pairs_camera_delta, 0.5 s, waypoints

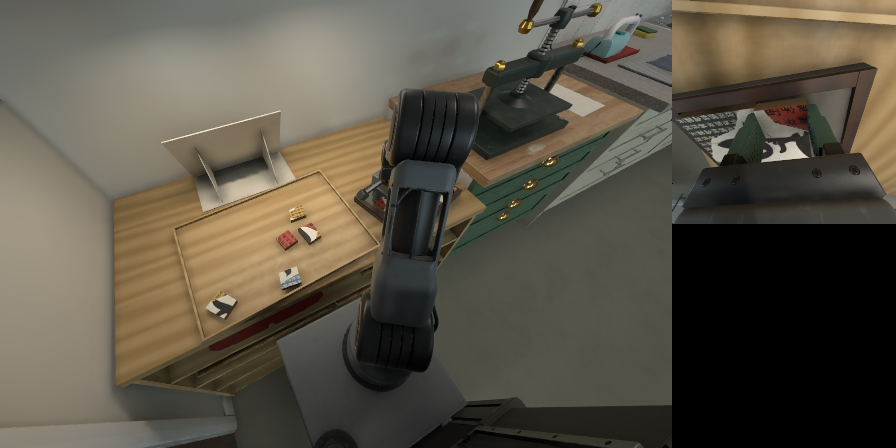R 157 -70 822, 0 58 81, -70 -58 42, 53. Base. Head -27 54. Camera 666, 0 -59 -81

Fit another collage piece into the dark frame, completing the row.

position x=+0 y=+0 z=+0 rotation rx=-0.4 ry=+0.2 rz=+0.3 grip=+15 | base forward=+0 left=+0 turn_left=+0.0
